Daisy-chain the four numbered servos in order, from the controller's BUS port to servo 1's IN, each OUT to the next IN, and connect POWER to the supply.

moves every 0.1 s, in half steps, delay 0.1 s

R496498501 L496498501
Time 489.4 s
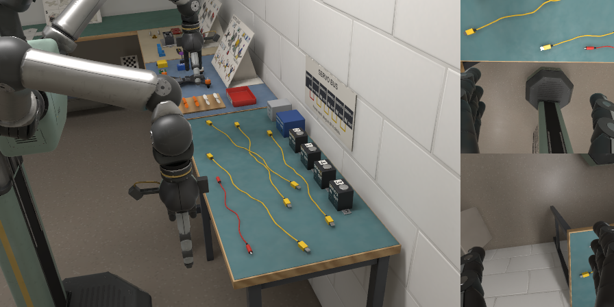C530 R467654435499600500483500599126t500425645i523574647m500574647r477574647e394563454 L458639636499600500517500401126t500576645i523426647m500426647r477426647e390558666

Li500498499r500498499
Li500490495r500490495
Li500486493r500486493
Li500480489r500480489
Li500485491r500485491
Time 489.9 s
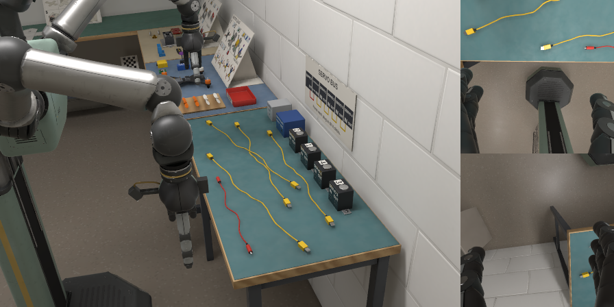C530 R467654435499600500483500599126t500425645i523574647m500574647r477574647e394563454 L458638636499600500517500401126t500576645i523416642m500426647r477416642e390558666

Li500487491r500487491
Li500491492r500491492
hold
Li500496497r500496497
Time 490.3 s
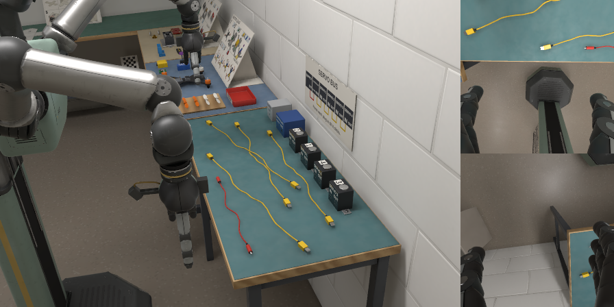C530 R467654435499600500483500599126t500425645i523574647m500574647r477574647e394563454 L458638636499600500517500401126t500576645i523400631m500426647r477400631e390558666

R499494503 L499496503
R499484503e505488502 L499488503e503490497
R497472503e505474502 L496474501e504476499
R496460501e505464502 L494462502e504464499
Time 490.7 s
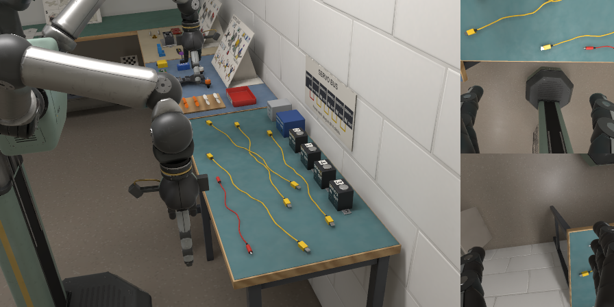C530 R467651435499600500483500599126t500425645i523574647m500574647r477574647e394562454 L459637636499600500517500401126t500576645i523397629m500426647r477397629e390557666

R496452501e506460504 L494454502e502460495
R496446501e504456507 L497446503e502456493
R496452501e506458504 L499452503e504460494
R499452503e506458504 L498454501e504458494
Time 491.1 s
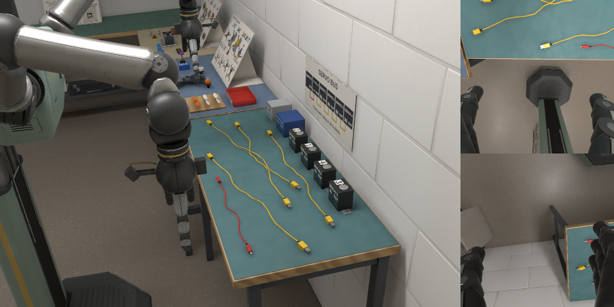C530 R467641435499600500483500599126t500425645i523574647m500574647r477574647e394553454 L458626636500600500517500402126t500576645i523398629m500426647r477398629e389548666

R499458503e507462502 L498462501e505460496
R496456501e505460502 L498458501e505460496
R496458501e505460502 L496460501e506462498
R497454503e505460502 L496456501e503460497
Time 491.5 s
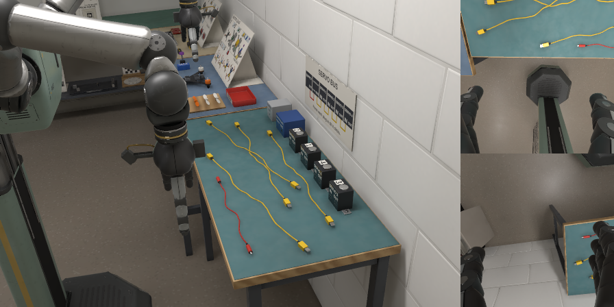C530 R467632435499600500483500599126t500425645i523574647m500574647r477574647e394544454 L458617636499600500517500401126t500576645i523398629m500426647r477398629e389539665

R497456503e505460502 L497456503e503460497
R496458501e507460502 L497458503e503460497
R496456501e507458502 L496458501e503458497
R496454501e507458502 L496456501e505458496
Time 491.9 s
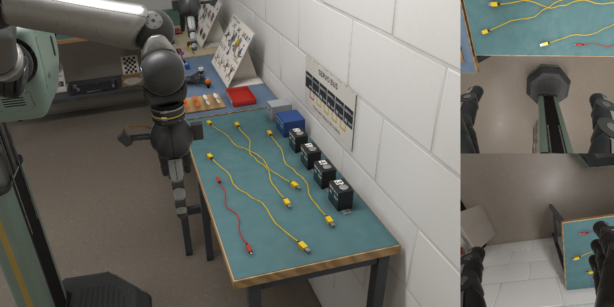C530 R467623435499600500483500599126t500425645i523574647m500574647r477574647e394534454 L458608636499600500517500401126t500576645i523398629m500426647r477398629e389530666

R496454501e505458502 L496456501e505460496
R497460503e507462502 L496462501e506462498
R497470503e508466499 L497472503e506466500
R497482503e508480499 L497482503e506480500
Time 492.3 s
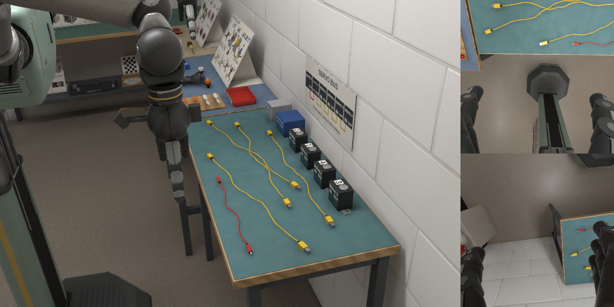C530 R467614435499600500483500599126t500425645i523574647m500574647r477574647e393525454 L458599636499600500517500401126t500576645i523398629m500426647r477398629e389520666

hold
hold
hold
R496494501
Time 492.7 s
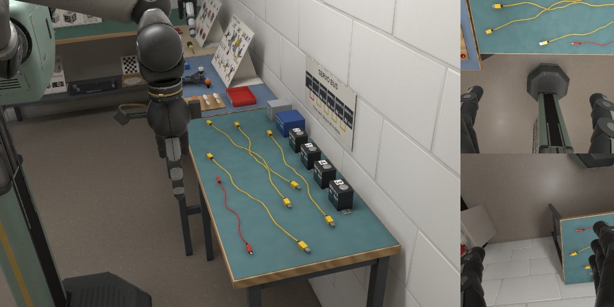C530 R467613436499600500483500599126t500425645i523574647m500574647r477574647e394523453 L458598636499600500517500401126t500576645i523398629m500426647r477398629e390518666

hold
L496498501500480500500t500497500m500503500e501496491
L497498503500436500500t500494500m500507500e499492490
L496498501500404500500t500491500m500510500e499494492
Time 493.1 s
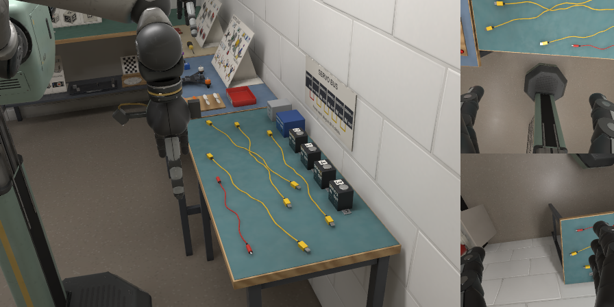C530 R467613435499600500483500599126t500425645i523574647m500574647r477574647e394522453 L458598636499600500529501404126t500574645i523398629m500428647r477398629e389517666

L496500501500394500500t500489500m500510500e502500495
L496500501502392499500t500490500m500510500e504502494
L497498503502392499500t500492500m500511500e504500492
L496498501500392500500t500494500m500511500e505502496
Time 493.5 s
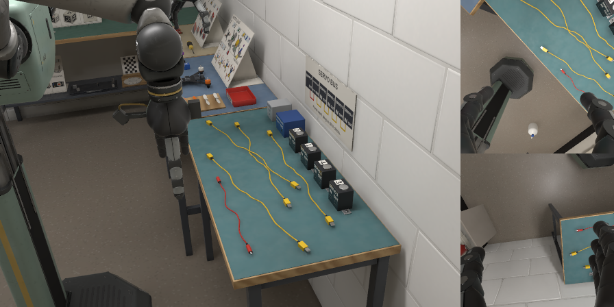C530 R467613435499600500483500599126t500425645i523574647m500574647r477574647e394522453 L458598636499600501589501454104t500562646i523398629m500440647r477398629e389516665

L496498501499392498500t500494500m500511500e504500494
L497498503499394498500t500494499m500511500e504500494
L497498503500392500500t500493499m500511500e504500492
L496498501500412500500t500492499m500511500
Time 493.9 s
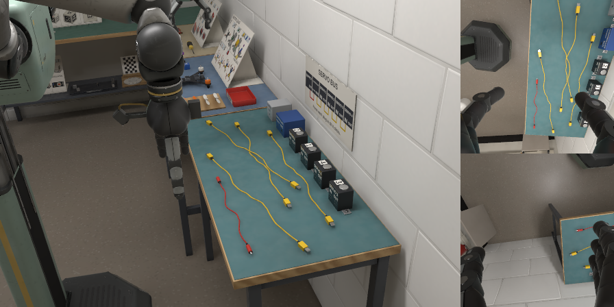C530 R467613435499600500483500599126t500425645i523574647m500574647r477574647e394523453 L458598636499600501594500534084t500556645i523398629m500454647r477398629e389516665

L498500501500454500500t500491500m500512500
Lt500491500m500512500
Lt500491500m500512500
Lt500491500m500512500
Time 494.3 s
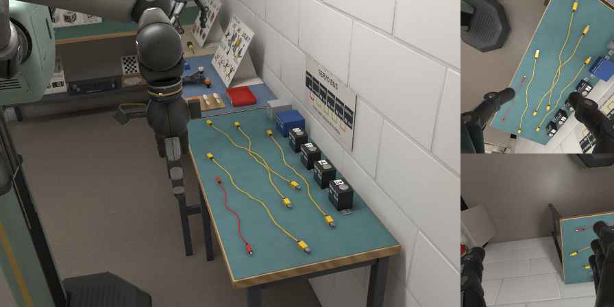C530 R467613435499600500483500599126t500425645i523574647m500574647r477574647e394522454 L458598636499600501580500560062t500547645i523398629m500467647r477398629e389517665

Lt500491500m500511500
L494498502t500490500m500506500
L493496504t500489500m500504500
L493496504t500488500
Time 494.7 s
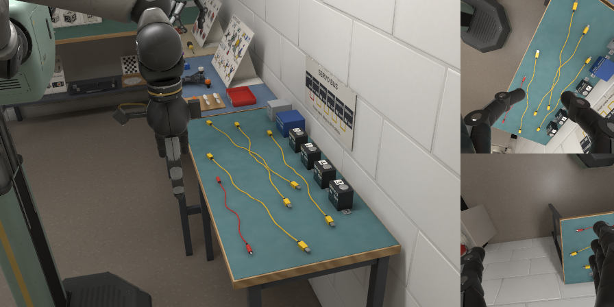C530 R467613435499600500483500599126t500425645i523574647m500574647r477574647e394522454 L458598636499600501580500560041t500537645i523398629m500478647r477398629e389517665

Lt500488500
Lt500497499m500505498
Lt500488496i500502502m500520492r500502502
Lt500498500i500500499m500499500r500500499
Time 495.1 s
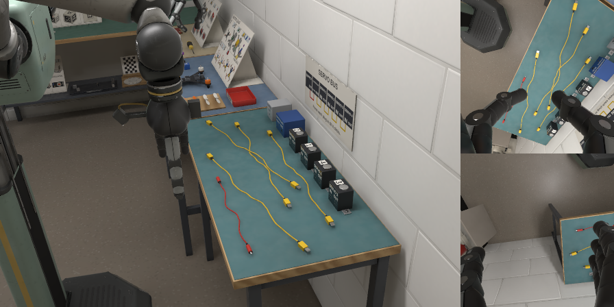C530 R467613435499600500483500599126t500425645i523574647m500574647r477574647e394522454 L458598636499600501580500560028t500527645i523398629m500482646r477398629e389516666

L496502501t500497500m500500501
L499510503t500499502m500489504
L501520502497500499500t500499501i500496496r500496496
L501532504496500499500i500496496r500496496
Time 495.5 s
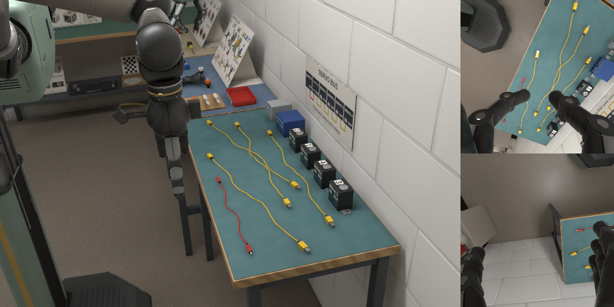C530 R467613435499600500483500599126t500425645i523574647m500574647r477574647e394522454 L458599636499600500580500560023t500523645i523401633m500483646r477401633e389517666

L503544503495500498500i500496496r500496496
L504558501493500498500
L504568501490498497500
L502576499490496497500e520560540
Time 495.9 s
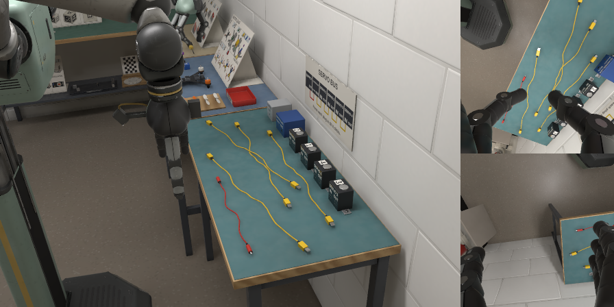C530 R467613435499600500483500599126t500425645i523574647m500574647r477574647e394522454 L460610636500600496580502560025t500523645i523401633m500480647r477401633e392523670

L502584499490494495500i500496496r500496496e519570544
L499592498487492494500e513576549
L497594497485490493500e507584551
L492594496484486491500i500496496r500496496e499586551
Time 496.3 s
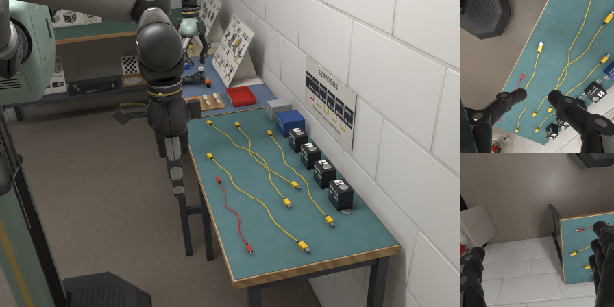C530 R467613435499600500483500599126t500425645i523574647m500574647r477574647e394522453 L460630635504599488577505564025t500522645i523402633m500480647r477402633e395537680

L489594499484482491500e492588549
L485594501484478491500e483590550
L482592504484474491500i500496496r500496496e473592551
L481588511484470491500e466590548
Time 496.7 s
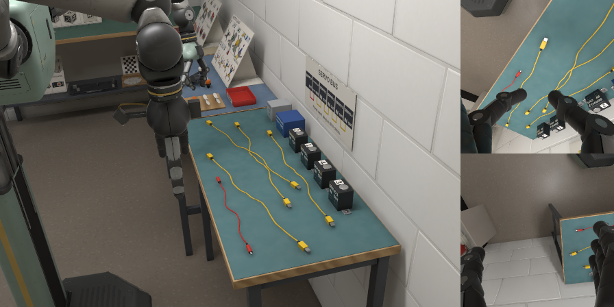C530 R467613435499600500483500599126t500425645i523574647m500574647r477574647e394523453 L459651634513597478567508574025t500522645i523402633m500480647r477402633e393556691

L475584519486466490500e457586542
L471576525488464489500i500494494r500494494e447580542
L467574533490462491500e440574540
L465564540493460492500e438564534
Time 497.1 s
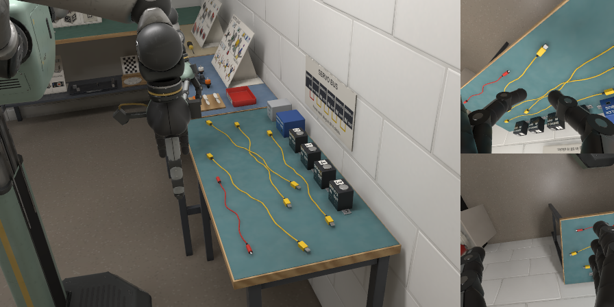C530 R467613436499600500483500599126t500425645i523574647m500574647r477574647e394522453 L454669638526593474547512588025t500522645i523402633m500480647r477402633e383574701

L459560548495458491500i500496496r500496496e432558530
L457552553499460492500e433548525
L456544557502460493500e436534522
L453540561502460495500e435528520
